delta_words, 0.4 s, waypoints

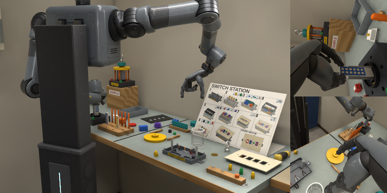R 224 338 1551, -8 95 -31, -91 5 42, 53, tips 17 -1 124, 28 94 125, 6 44 75, -13 40 66. L -292 448 1918, -48 68 55, -58 22 -78, 6, tips 16 -31 123, 25 -63 125, 6 -44 63, -13 -42 56. Base. Camera 581, 0 21 98, 100 1 0

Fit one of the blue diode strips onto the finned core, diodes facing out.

R right 0t500500500i500500500m500500500r500500500 L down 2 tipaway 0 close 6t504489498i499513496m500499500r500499500 B500500500
